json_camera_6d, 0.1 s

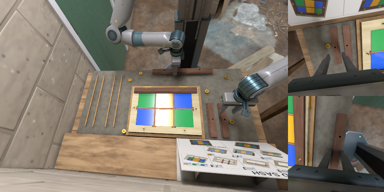R 199 -165 985, 14 44 89, 7 -90 44, 37. L 433 78 787, 14 44 89, -99 -1 16, 50. Base. Camera 881, -13 -44 -89
{"right": {"position": [0.199, -0.165, 0.985], "rotation": [-0.988, -0.005, 0.154, 0.072, -0.896, 0.438], "gripper": 0.037}, "left": {"position": [0.433, 0.078, 0.787], "rotation": [-0.083, 0.896, -0.435, -0.987, -0.014, 0.158], "gripper": 0.050}, "base": [0.000, 0.000, 0.000]}

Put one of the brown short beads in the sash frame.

{"right": {"position": [0.193, -0.177, 0.947], "rotation": [-0.982, -0.056, 0.179, 0.128, -0.895, 0.428], "gripper": 0.027}, "left": {"position": [0.433, 0.078, 0.787], "rotation": [-0.083, 0.896, -0.435, -0.987, -0.014, 0.158], "gripper": 0.050}, "base": [0.000, 0.000, 0.000]}
